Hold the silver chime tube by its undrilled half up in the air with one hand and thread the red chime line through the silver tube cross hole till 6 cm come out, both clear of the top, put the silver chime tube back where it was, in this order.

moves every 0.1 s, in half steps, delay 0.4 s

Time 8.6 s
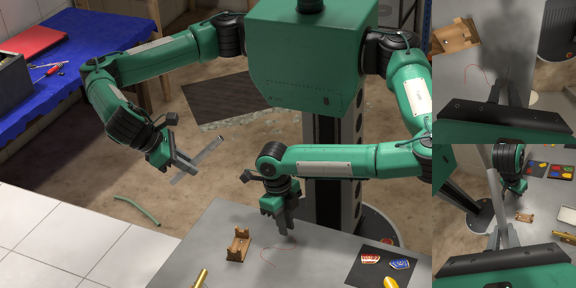C536 R456747568564576511509507401017e393721650 L508797558509599491567500574017e590727533

hold
hold
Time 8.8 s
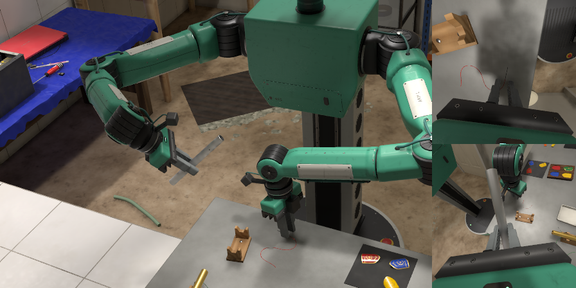C536 R456747568564576511509507401017e393721650 L509800558510599491567500574017e590728533

hold
hold
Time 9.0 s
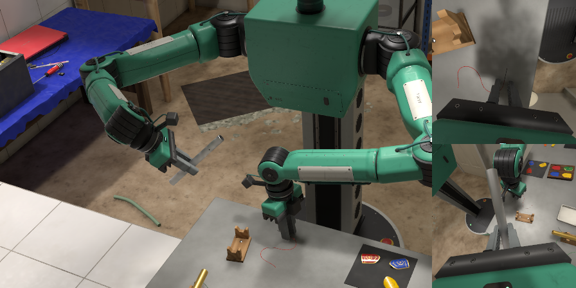C536 R456747568564576511509507401017e393721650 L509801558510599492567500574017e590728533

hold
L502500501
